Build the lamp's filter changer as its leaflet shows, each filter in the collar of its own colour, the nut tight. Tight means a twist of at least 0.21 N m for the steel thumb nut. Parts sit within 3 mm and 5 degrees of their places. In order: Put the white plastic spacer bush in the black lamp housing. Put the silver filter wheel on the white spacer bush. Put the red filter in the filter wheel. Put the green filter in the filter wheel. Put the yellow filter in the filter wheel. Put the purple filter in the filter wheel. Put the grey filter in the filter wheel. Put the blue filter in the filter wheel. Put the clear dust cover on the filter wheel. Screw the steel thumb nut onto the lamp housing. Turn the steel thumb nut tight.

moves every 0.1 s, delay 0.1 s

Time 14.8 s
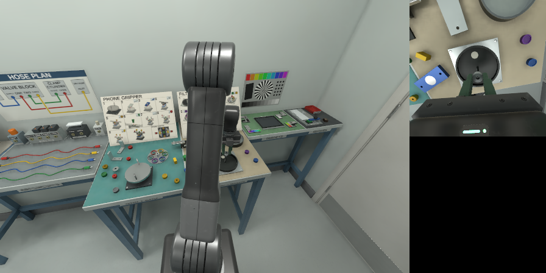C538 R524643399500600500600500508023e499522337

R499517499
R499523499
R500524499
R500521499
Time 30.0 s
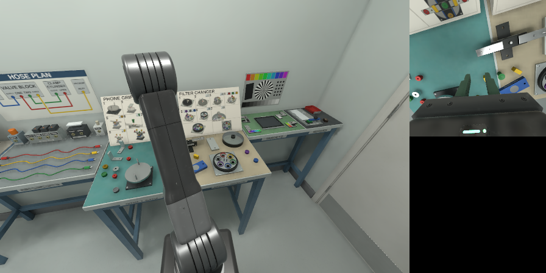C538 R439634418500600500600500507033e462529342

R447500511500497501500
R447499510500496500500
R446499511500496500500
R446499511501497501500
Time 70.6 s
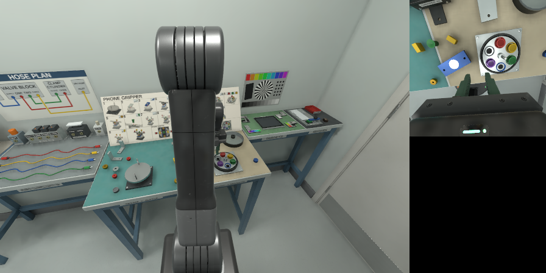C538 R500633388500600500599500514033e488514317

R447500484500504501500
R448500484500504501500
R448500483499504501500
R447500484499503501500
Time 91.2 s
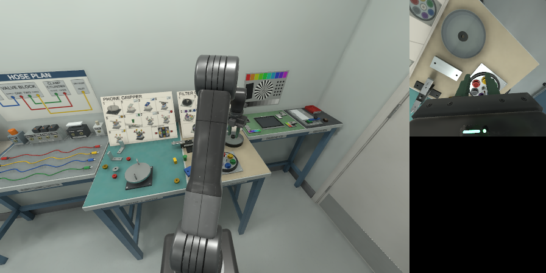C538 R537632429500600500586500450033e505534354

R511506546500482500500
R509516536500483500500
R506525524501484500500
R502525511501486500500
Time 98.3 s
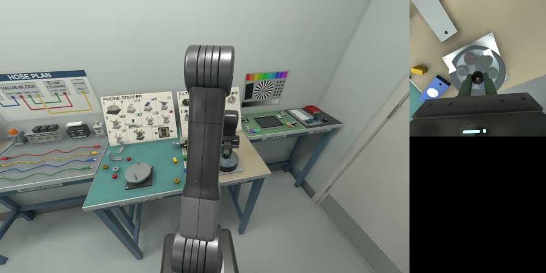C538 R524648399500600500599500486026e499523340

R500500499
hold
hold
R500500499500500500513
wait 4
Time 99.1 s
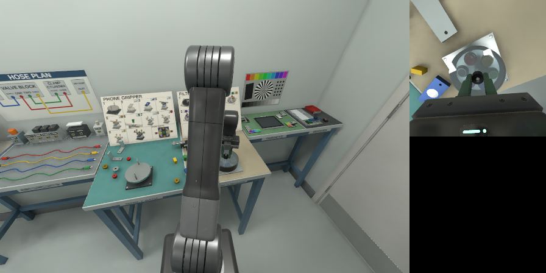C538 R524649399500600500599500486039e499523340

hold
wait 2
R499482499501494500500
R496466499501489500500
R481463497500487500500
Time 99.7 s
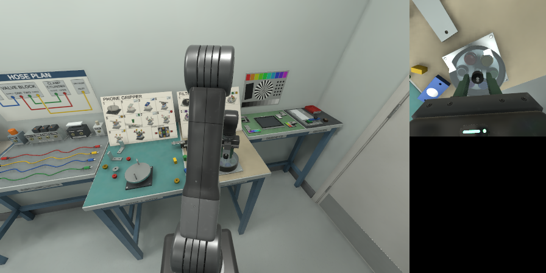C538 R524644399500600500600500492039e498521335

R465470496499487500500
R453482495500487500500
R448492494500488500500
R446498494500488501500
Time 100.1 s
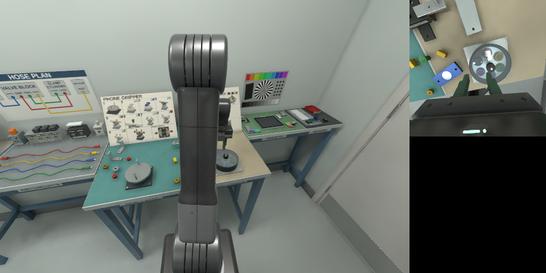C538 R508633398501600500599499511039e490517326

R445500494500487501500
R445500494500487500500
R445499494500487500500
R446500494500487501500
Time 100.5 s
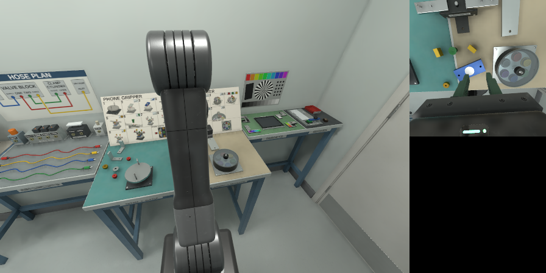C538 R485633396501600500595499530039e482516323

R446500495500488501500
R446500495500488501500
R445500495500487501500
R445500495500487501500
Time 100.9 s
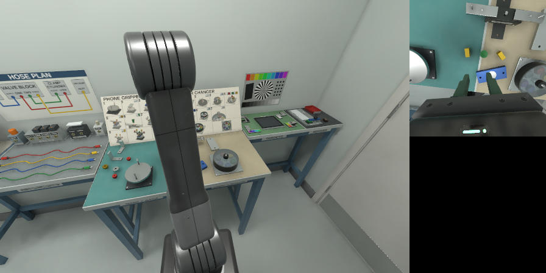C538 R461633393501600500588499547039e474517322

R446500494500487501500
R446500494500488501500
R446499494500488500500
R446500495500487500500
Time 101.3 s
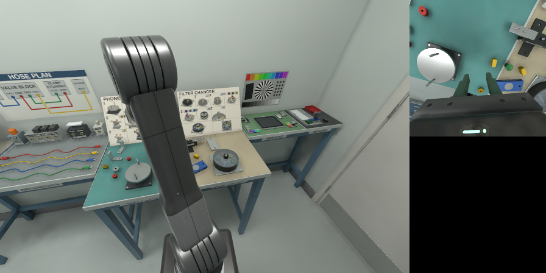C538 R437633391500600500578499563039e465519323

R446500495500487501500
R447500495499487501500
R447499495500487501500
R447499494500488501500
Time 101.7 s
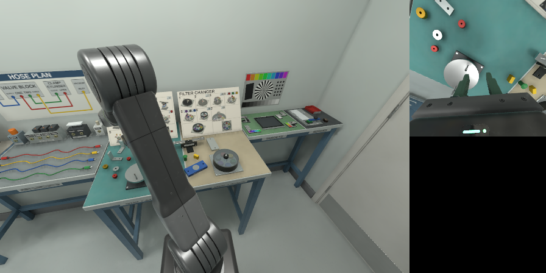C538 R411633389501600500562500579039e454523325

R446500494500488501500
R447502495500487500500
R449506495500487500500
R459517495500487501500
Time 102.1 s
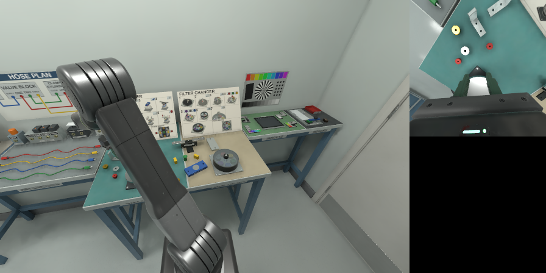C538 R388634387501600500546499589039e441530326

R472528496500488501500
R486528498500490501500
R496522499500493501500
R501511499
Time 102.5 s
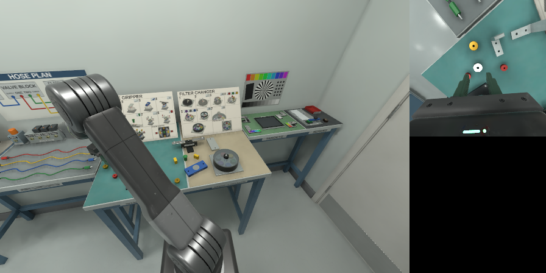C538 R380645386501600500533500595039e433537329

hold
hold
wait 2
R502499500
R503499500500499500500
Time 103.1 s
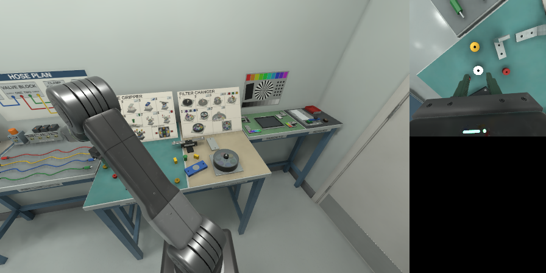C538 R380647386500600500531500595039e433537329

hold
hold
hold
R501509499500515500500
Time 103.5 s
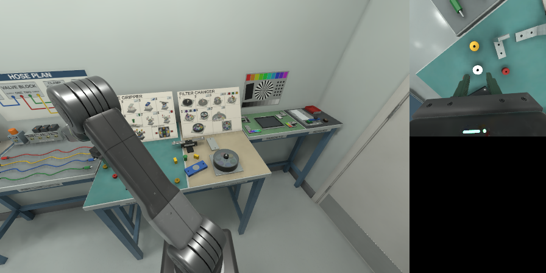C538 R380647386500600500530500595039e433537329

R501519499500527500500
R501525500500520500500
R501524499
R501518499
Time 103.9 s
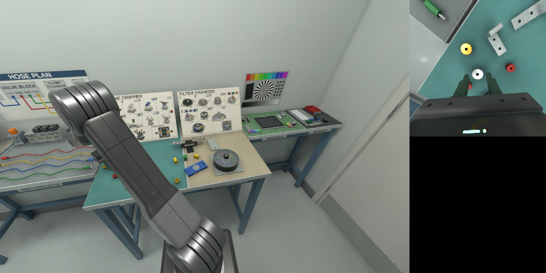C538 R380656386500600500554500584039e429541332

R501511499
hold
R501500499
hold
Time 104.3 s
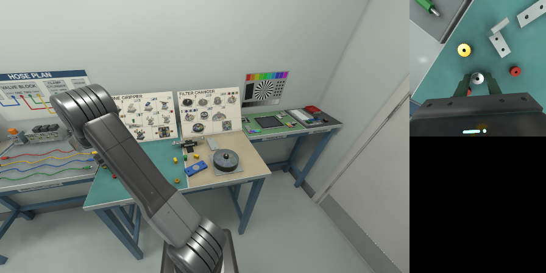C538 R380659386500600500554500584039e428542333

hold
R501499499500500500461
hold
hold
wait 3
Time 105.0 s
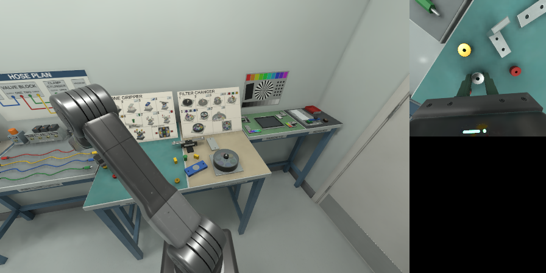C538 R380659386500600500554500584029e428542333

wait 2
R501483500
R501465500
R501452499501495500500
R504450499500490500500
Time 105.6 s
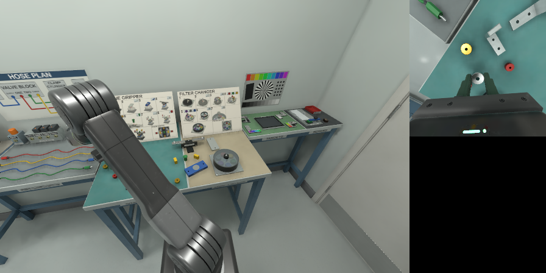C538 R380647386500600500552500586029e433537329

R516454500500487500500
R532464502500486500500
R544478503500485500500
R551490505500485500500
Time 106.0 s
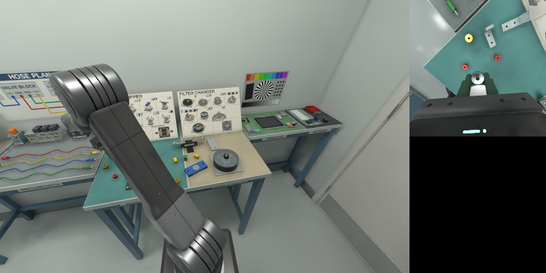C538 R392632387500600500533500595029e444528325

R554497505500485500500
R554499504500485500500
R554499504500485499500
R554499504500486499500
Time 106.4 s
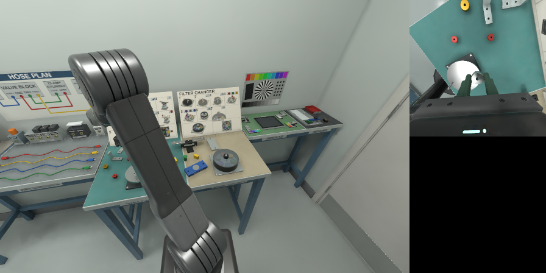C538 R415631389500600500510500599029e456522324

R554499504500486499500
R554499504500485500500
R554499504500485500500
R554499504500485500500
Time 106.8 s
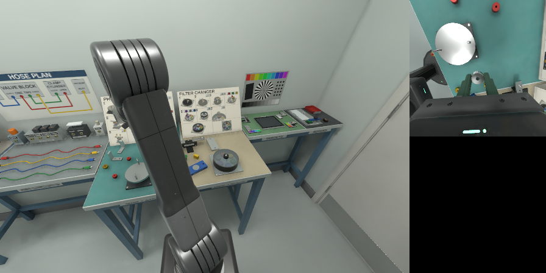C538 R438631391499600500488500599029e467518322

R554499504501485499500
R554499504501485499500
R553499505500485499500
R553499505500485499500
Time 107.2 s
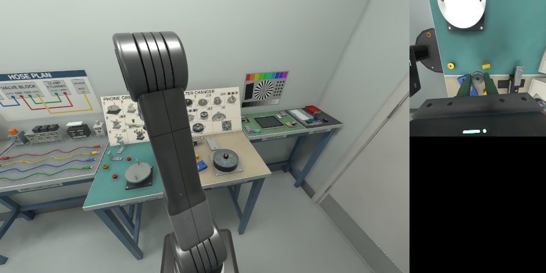C538 R461631394500600500466500594029e476516322

R553499505500485500500
R554499504500486500500
R554500504500486499500
R553500504500485499500
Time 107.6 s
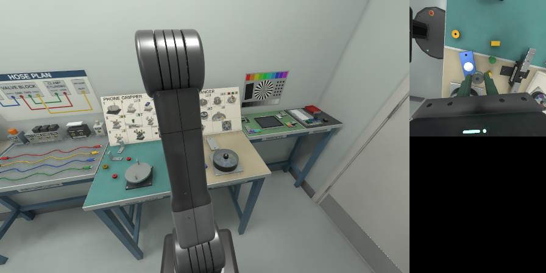C538 R484631396499600500446500584029e484516323

R553499505500485499500
R553499505501485499500
R553500504501485500500
R552501504500485500500
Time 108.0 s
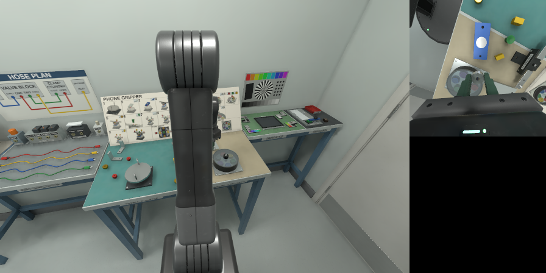C538 R507631398499600500429499570029e491516326

R548507505500485499500
R541515504500486499500
R526518502500488499500
R511516501500491499500
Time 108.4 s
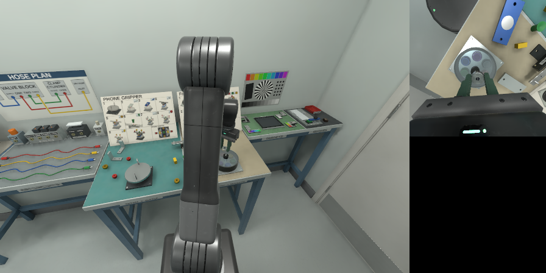C538 R524637399500600500416500554029e498519333

R502509500
R500503499
hold
hold
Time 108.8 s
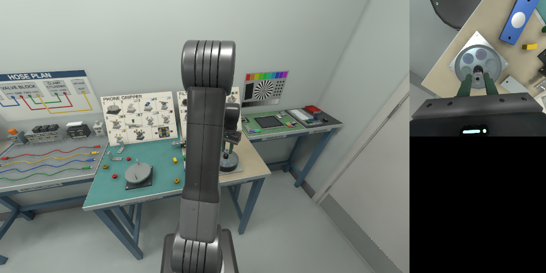C538 R525640399500600500414500551029e498520334

hold
hold
R499499499
R498499499
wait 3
R499502499
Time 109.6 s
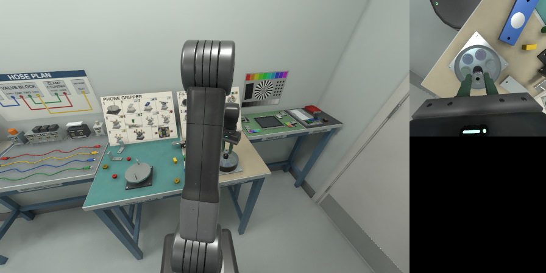C538 R524640399500600500414500551029e498520334

R499505499
R500506499
R500506499
R500505499
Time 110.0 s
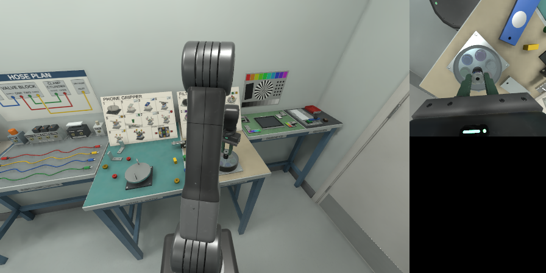C538 R524642399500600500414500551029e498521336

R499503499
hold
hold
R499501499501522500500
R500501499501545500500
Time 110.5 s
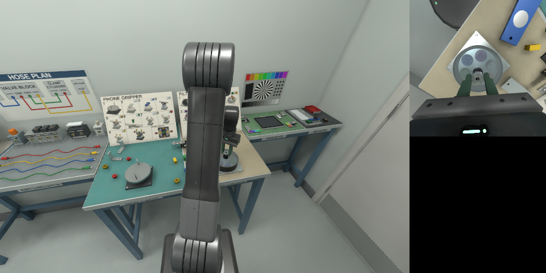C538 R524643399500600500416500554029e498521336

R500501499500554500500
R499501499500554501500
R499501499500555500500
R499501499500555500500
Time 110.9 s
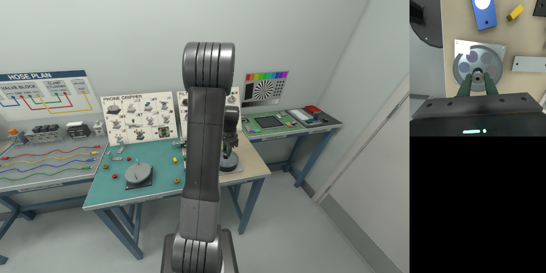C538 R524643399500600500479500598029e498521337

R499501499501555500500
R499501499500555500500
R499501499500555500500
R499501499500555500500
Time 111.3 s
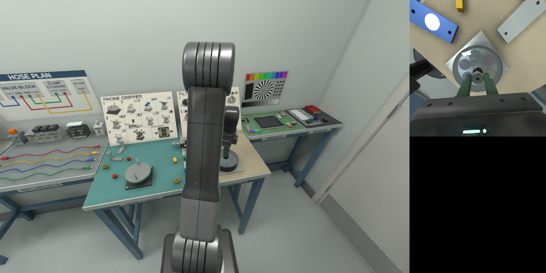C538 R524643399500600500556500583029e498521336

R499501499500555500500
R499501499501555500500
R499501499500555500500
R499501499500555500500
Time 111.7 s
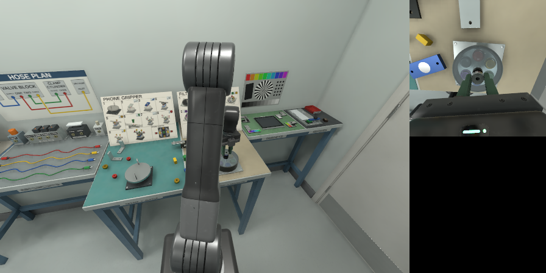C538 R524643399500600500600500505029e498521336

R499501500500554500500
R499501500500554500500
R499501500500555500500
R499501500500555500500
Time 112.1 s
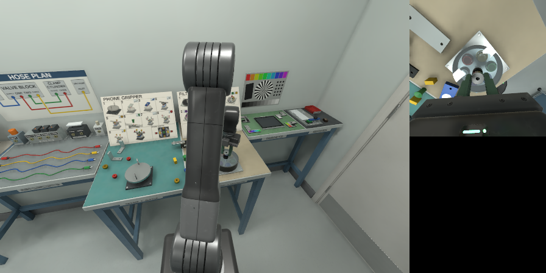C538 R524643399500600500580500440029e498521337

R499501500500555500500
R499501500500555500500
R499501500500555500500
R499501500500555500500
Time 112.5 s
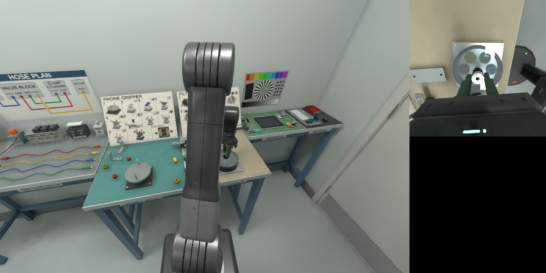C538 R524643399500600500511500401029e498521337

R499501500500555500500
R499501500500555500500
R499501500500555500500
R499501500500555500500
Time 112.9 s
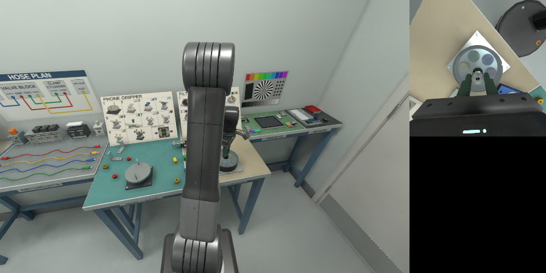C538 R524643399500600500435500424029e498521337

R500501500500555500500
R500501500500551500500
R499501500500532500500
R499501500500512500500
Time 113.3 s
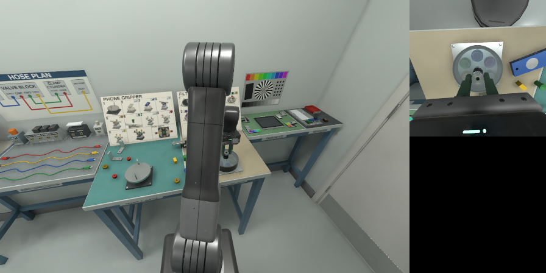C538 R524643399500600500401500488029e498521337

hold
hold
R499501500500500500510
R499501500500500500508
hold
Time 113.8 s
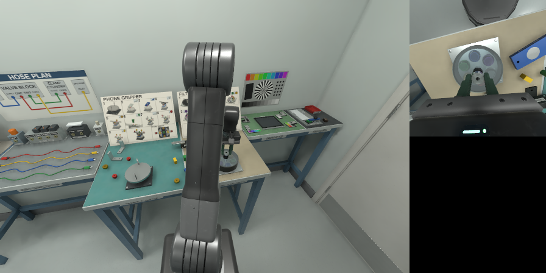C538 R524643399500600500400500493029e498521337

hold
R500500499500496500500
R500499498500477500500
R500499498500457500500
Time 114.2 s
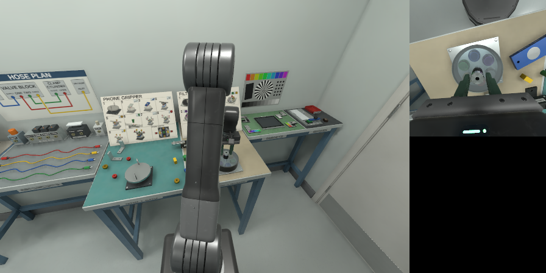C538 R524644399500600500401500486037e498522337

R500499499500448500500
R499499499500446500500
R499499499500445500500
R500499499500445500500
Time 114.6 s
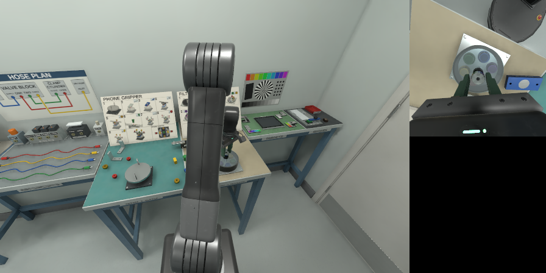C538 R524644399500600500439500421037e498522337

R500499499500445500500
R500499499500445500500
R500499499500445500500
R500500499500445500500
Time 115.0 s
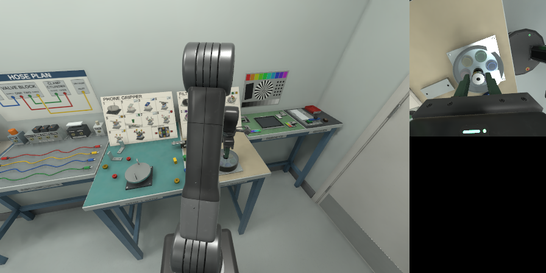C538 R524643399500600500517500401037e498521337

R500500499500445500500
R499499498500446500500
R499499499500446500500
R500499499500445500500
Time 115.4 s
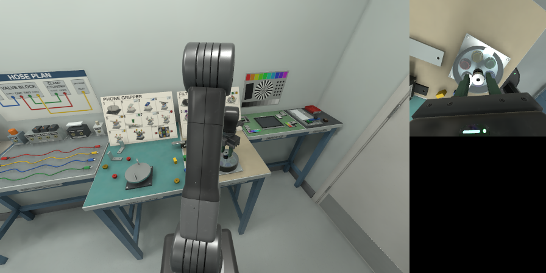C538 R524643399500600500583500445037e498521337

R500500499500445500500
R500499499500445500500
R500499499500445500500
R500499499500445500500
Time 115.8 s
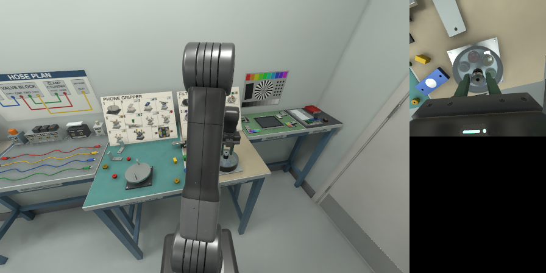C538 R524643399500600500597500524037e499521337

R500500499500445500500
R500500499500445500500
R499499499500446500500
R499499499500446500500
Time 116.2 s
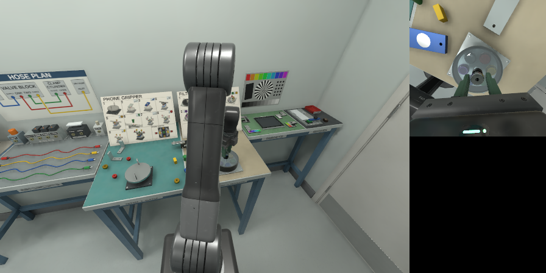C538 R524644399499600500548500587037e499522337

R500499499501445500500
R500499499501445500500
R500499499500445500500
R500499499500445499500
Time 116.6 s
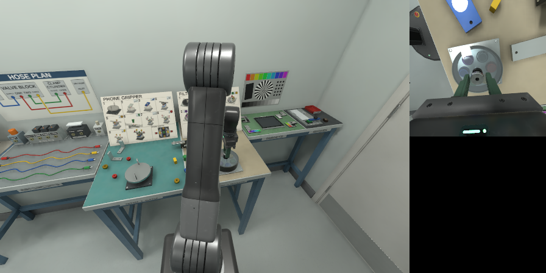C538 R524643399500600500469500595037e499522337

R500499499500445500500
R499499498500449500500
R500500499501468500500
hold
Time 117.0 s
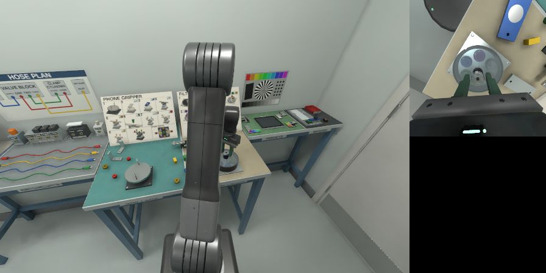C538 R524643399500600500412500547037e498521337

R500499499500499500500
hold
R499499499500500500463
hold
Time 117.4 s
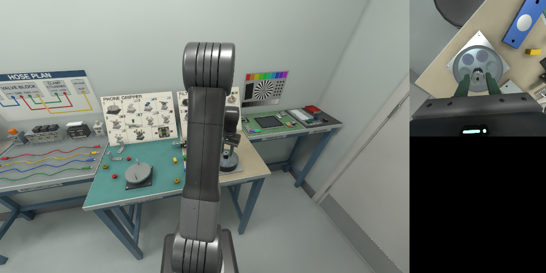C538 R524643399500600500410500544037e498521337

hold
hold
R500500499500504500500
R500500499500523500500
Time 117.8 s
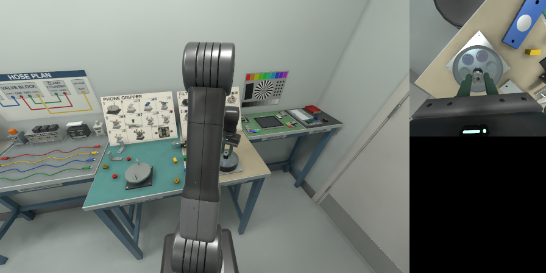C538 R524643399500600500411500546029e498521337

R500500499500543500500
R500500499500553500500
R499500499500555500500
R499500499500555500500
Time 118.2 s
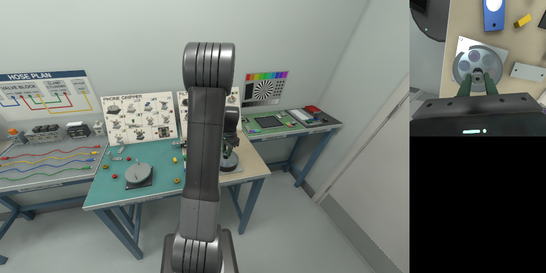C538 R524643399500600500464500593029e498521337

R499500499500555500500
R499500499500555500500
R499500499500554500500
R499500500500554500500
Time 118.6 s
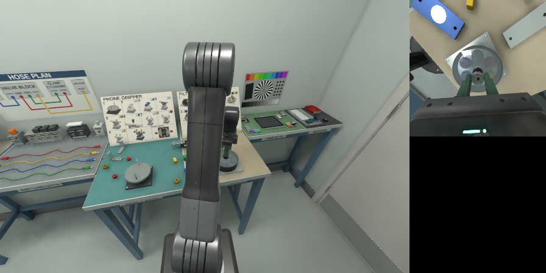C538 R524643399500600500543500590029e498521337

R499500500500555500500
R500500500500555500500
R500500500500555500500
R500500500500555500500
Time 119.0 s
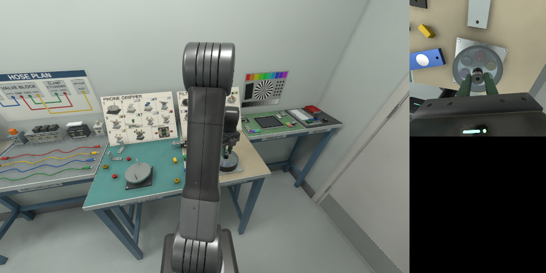C538 R524643399500600500596500530029e499521337

R500500500500555500500
R500500500500555500500
R500500500500555500500
R500500500500555500500
